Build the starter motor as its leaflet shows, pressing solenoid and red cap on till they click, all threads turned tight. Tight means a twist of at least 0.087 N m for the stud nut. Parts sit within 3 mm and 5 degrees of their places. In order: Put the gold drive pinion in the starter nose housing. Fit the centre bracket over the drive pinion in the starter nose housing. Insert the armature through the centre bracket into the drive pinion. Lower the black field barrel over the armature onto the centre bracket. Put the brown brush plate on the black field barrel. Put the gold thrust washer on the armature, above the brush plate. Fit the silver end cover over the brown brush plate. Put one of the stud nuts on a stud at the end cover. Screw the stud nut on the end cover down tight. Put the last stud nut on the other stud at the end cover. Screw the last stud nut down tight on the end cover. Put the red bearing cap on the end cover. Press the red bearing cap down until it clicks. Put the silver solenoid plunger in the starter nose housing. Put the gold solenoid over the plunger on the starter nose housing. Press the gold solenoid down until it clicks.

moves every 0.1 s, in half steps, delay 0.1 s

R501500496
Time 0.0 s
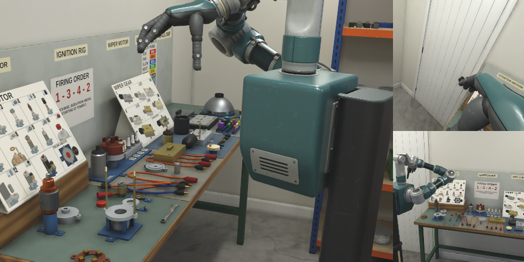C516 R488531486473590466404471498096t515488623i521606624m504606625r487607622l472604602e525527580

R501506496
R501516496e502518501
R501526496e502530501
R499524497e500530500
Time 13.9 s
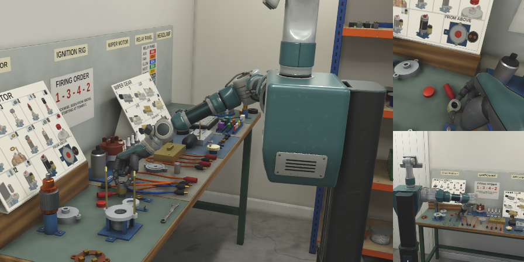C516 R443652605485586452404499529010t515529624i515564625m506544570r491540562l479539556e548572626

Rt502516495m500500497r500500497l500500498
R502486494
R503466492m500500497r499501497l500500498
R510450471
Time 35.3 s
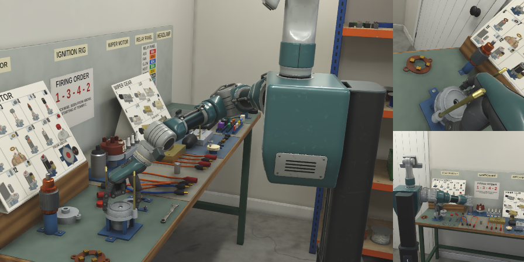C516 R453645548499599490403496476045t515510625i515594626m506545563r490543556l478542551e532582620

Rt501505500i500496501
Rt500499500i500501500
Rt499499500i500501500
Rt499498500i500501500
Rt500498500i500502500
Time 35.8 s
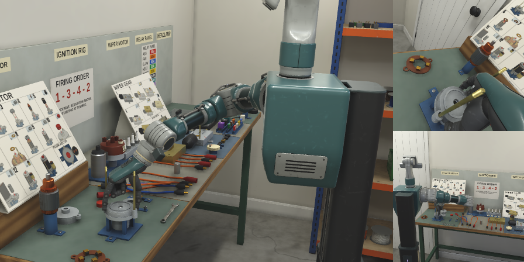C516 R453645548499599490403496476048t515508625i515597625m506545563r490543556l478542551e532582620

Rt500493500i500505500m500499502r500499501l500499501
Rt500484499i500507498m500499505r500499502l501498503
Rt500483498i500506498m500498507r500498506l501498505
Rt500488498i500504499m500499507r500499504
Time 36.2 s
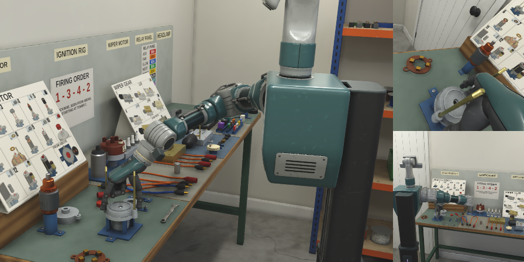C516 R453645548499599490403496476065t515494624i515604624m506544568r490542558l479540554e532582620

Rt500494499m500500506r500497504
Rr500498503l500500502
Rr500499503
Rm500500501l500500502
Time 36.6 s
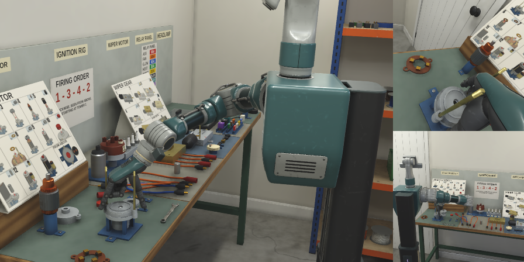C516 R453645548499599490403496476072t515487623i515606624m506544574r490539564l479539557e532582620

R502496497r500500502l500500502
R502478497r500500502
R501454498r500501501
R501428498r500501501
R502408497e500460510
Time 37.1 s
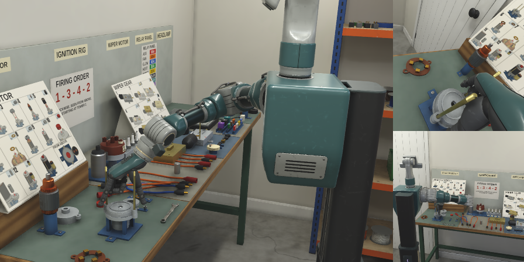C516 R453639548499599490403496476072t515488623i515606624m506543574r490540565l478539559e533579621

R502400497e500456510
R501402498
R502424497
R502448497
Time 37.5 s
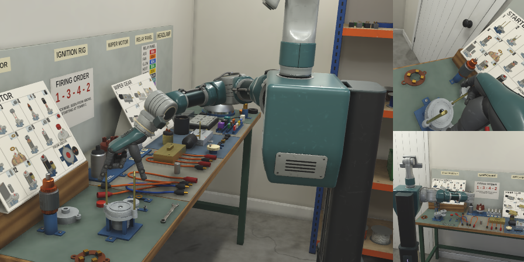C516 R453619548498600490403496476072t515488623i515606624m506543574r490540566l478539559e532572623

R502474497
R501490498
hold
hold
